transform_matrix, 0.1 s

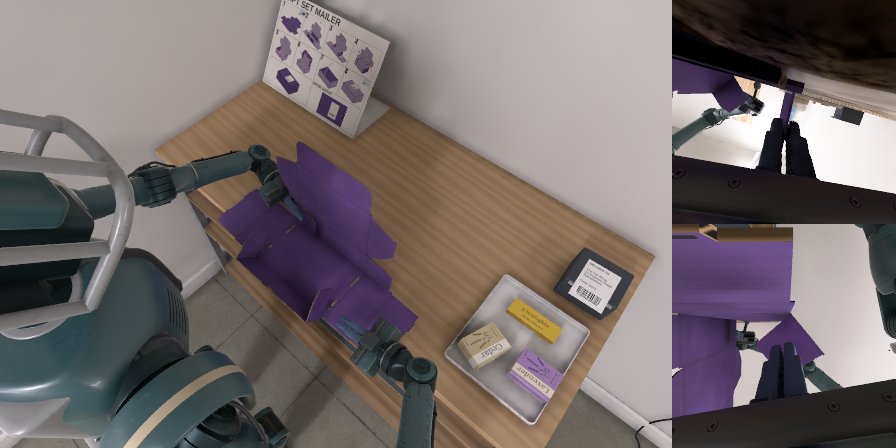R 371 -184 893, 0 95 -32, -98 -7 -21, 3. L 524 100 885, -13 -96 -23, 99 -12 -5, 6. Base. Camera 126 -406 1811, 39 38 -84, 68 -74 -2
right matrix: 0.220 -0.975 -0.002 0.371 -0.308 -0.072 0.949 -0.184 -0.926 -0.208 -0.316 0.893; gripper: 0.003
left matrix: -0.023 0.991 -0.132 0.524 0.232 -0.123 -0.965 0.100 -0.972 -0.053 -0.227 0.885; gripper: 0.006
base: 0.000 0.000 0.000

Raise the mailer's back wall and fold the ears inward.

right matrix: 0.519 -0.854 -0.012 0.392 -0.364 -0.234 0.902 -0.208 -0.773 -0.464 -0.432 0.901; gripper: 0.000
left matrix: -0.019 0.991 -0.136 0.523 0.236 -0.128 -0.963 0.101 -0.971 -0.051 -0.232 0.883; gripper: 0.000
